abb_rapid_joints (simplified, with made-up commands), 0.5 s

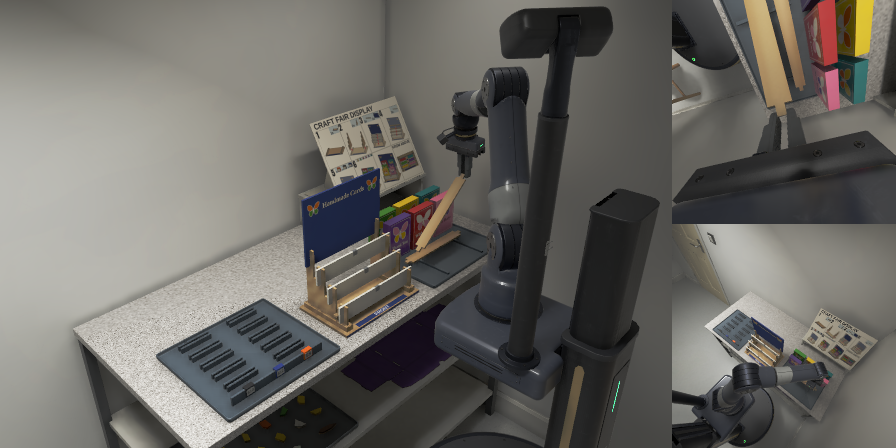R joints 40 34 73 -4 69 -128, 436 -340 1070, 0 -10 -100, 100 -1 0, 12. Torso joints 548. Base. Camera -543 1163 1821, 64 -62 -46, -70 -71 -2
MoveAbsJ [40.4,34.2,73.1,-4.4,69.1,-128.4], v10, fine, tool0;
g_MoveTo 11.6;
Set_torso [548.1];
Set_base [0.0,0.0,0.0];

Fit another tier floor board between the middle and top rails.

MoveAbsJ [33.5,25.6,74.7,-3.9,77.0,-122.2], v200, fine, tool0;
g_MoveTo 2.6;
Set_base [0.0,-0.1,0.0];
